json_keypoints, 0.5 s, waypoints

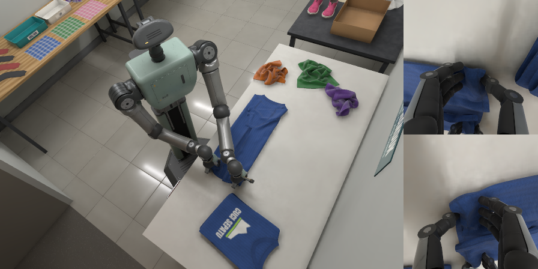R 401 4 822, -5 13 -99, -38 92 14, 33, tips 0 -29 145, 23 23 147, 0 22 147, -23 23 146. L 565 78 822, -5 13 -99, 39 -91 -14, 32, tips 0 28 145, 23 -22 147, 0 -21 147, -23 -22 147. Base. Camera 1043 -243 2266, -51 18 -84, 53 84 -14
{"right": {"points": [407.2, -11.4, 940.5, 411.2, -20.7, 818.0, 391.2, 27.9, 825.1], "thumb": [0.0, -28.5, 144.8], "index": [23.0, 23.0, 146.8], "middle": [0.0, 22.2, 146.8], "ring": [-23.0, 22.6, 146.4]}, "left": {"points": [570.9, 62.7, 940.5, 575.1, 54.4, 818.1, 554.8, 101.3, 825.1], "thumb": [0.0, 28.0, 144.9], "index": [23.0, -22.2, 146.7], "middle": [0.0, -21.2, 146.9], "ring": [-23.0, -22.3, 146.6]}, "base": [0.0, 0.0, 0.000]}

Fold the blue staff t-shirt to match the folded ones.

{"right": {"points": [403.9, -4.2, 937.2, 404.2, -5.4, 815.7, 390.3, 28.4, 821.0], "thumb": [0.0, -21.0, 144.6], "index": [23.0, 13.9, 146.8], "middle": [0.0, 12.1, 146.8], "ring": [-23.0, 13.4, 146.4]}, "left": {"points": [567.9, 69.8, 937.0, 567.9, 70.5, 815.8, 554.7, 101.0, 820.6], "thumb": [0.0, 19.5, 144.7], "index": [23.0, -13.0, 146.7], "middle": [0.0, -10.5, 147.0], "ring": [-23.0, -13.2, 146.7]}, "base": [0.0, 0.1, 0.000]}
